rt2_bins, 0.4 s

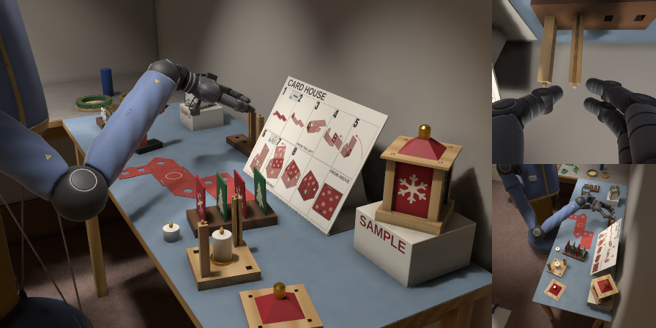R 653 468 156, 63 61 -47, -70 71 -1, 30, tips 0 -27 176, 15 26 178, -15 25 178. Base. Camera 1300 -1001 644, -37 84 -39, 92 40 -1

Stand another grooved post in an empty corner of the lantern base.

0 130 130 122 129 130 128 213 128 131 127 128 125 127 128 125 127 128 128 128
